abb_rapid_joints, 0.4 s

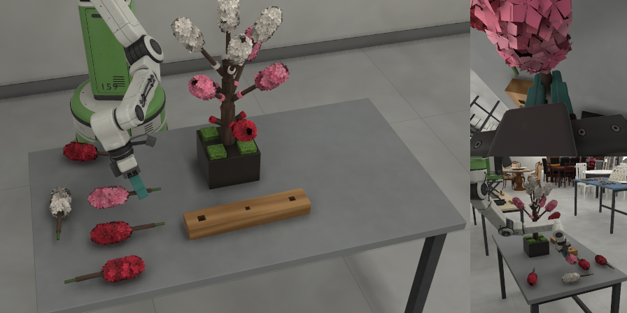R joints -67 39 73 84 -14 -82 65, 843 225 775, 26 37 -89, -89 -26 -37, 12. Torso joints 478. Base. Camera 2178 473 2005, -77 1 -63, 0 100 1
MoveAbsJ [-67.3,38.8,72.5,83.7,-13.6,-82.1,65.3], vmax, fine, tool0;
g_MoveTo 11.6;
Set_torso [478.1];
Set_base [0.0,0.0,0.0];

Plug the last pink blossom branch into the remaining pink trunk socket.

MoveAbsJ [-87.2,34.0,76.7,101.8,-20.9,-77.4,69.8], vmax, fine, tool0;
g_MoveTo 6.6;
Set_base [0.0,-0.1,0.0];
